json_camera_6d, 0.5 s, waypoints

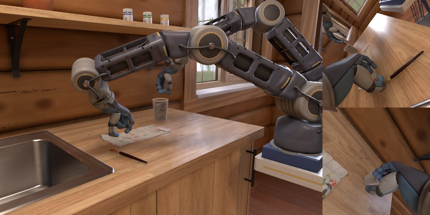R 13 -66 1030, 0 98 20, -67 -15 73, 32, tips 12 17 104, 18 62 105, 4 62 106, -10 62 102. L -121 85 749, 0 98 20, -60 16 -78, 16, tips 14 -19 91, 14 -59 91, 5 -37 62, -8 -34 55. Camera 292, 0 -98 -20
{"right": {"position": [0.013, -0.066, 1.030], "rotation": [-0.741, 0.136, -0.657, -0.671, -0.146, 0.727], "gripper": 0.032, "thumb": [0.012, 0.017, 0.104], "index": [0.018, 0.062, 0.105], "middle": [0.004, 0.062, 0.106], "ring": [-0.010, 0.062, 0.102]}, "left": {"position": [-0.121, 0.085, 0.749], "rotation": [0.802, 0.120, -0.586, -0.598, 0.163, -0.785], "gripper": 0.016, "thumb": [0.014, -0.019, 0.091], "index": [0.014, -0.059, 0.091], "middle": [0.005, -0.037, 0.062], "ring": [-0.008, -0.034, 0.055]}}

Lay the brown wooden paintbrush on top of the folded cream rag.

{"right": {"position": [0.023, -0.069, 1.029], "rotation": [-0.741, 0.136, -0.657, -0.671, -0.145, 0.727], "gripper": 0.033, "thumb": [0.012, 0.017, 0.105], "index": [0.018, 0.062, 0.106], "middle": [0.004, 0.062, 0.106], "ring": [-0.010, 0.062, 0.102]}, "left": {"position": [-0.110, 0.119, 0.737], "rotation": [0.745, 0.129, -0.654, -0.667, 0.148, -0.730], "gripper": 0.016, "thumb": [0.014, -0.019, 0.091], "index": [0.014, -0.059, 0.091], "middle": [0.005, -0.037, 0.062], "ring": [-0.008, -0.034, 0.055]}}
